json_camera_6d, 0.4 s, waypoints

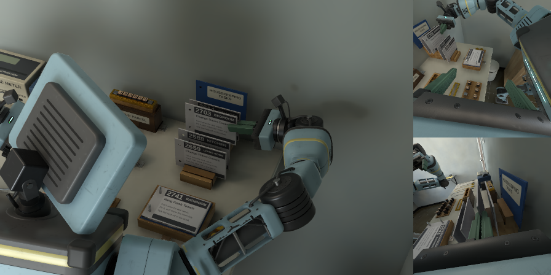R 71 -29 1640, -90 -8 43, 37 -65 66, 2. L -363 24 1434, 82 52 26, -31 77 -56, 110. Base. Camera 1295, 0 -70 -71
{"right": {"position": [0.071, -0.029, 1.640], "rotation": [-0.225, -0.751, -0.621, 0.374, -0.655, 0.657], "gripper": 0.002}, "left": {"position": [-0.363, 0.024, 1.434], "rotation": [0.488, -0.376, -0.788, -0.308, 0.770, -0.558], "gripper": 0.110}, "base": [0.000, 0.000, 0.000]}

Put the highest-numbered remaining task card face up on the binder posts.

{"right": {"position": [0.066, -0.071, 1.576], "rotation": [-0.192, -0.819, -0.540, 0.366, -0.571, 0.735], "gripper": 0.000}, "left": {"position": [-0.363, 0.025, 1.434], "rotation": [0.488, -0.376, -0.788, -0.308, 0.770, -0.558], "gripper": 0.110}, "base": [0.000, 0.000, 0.000]}
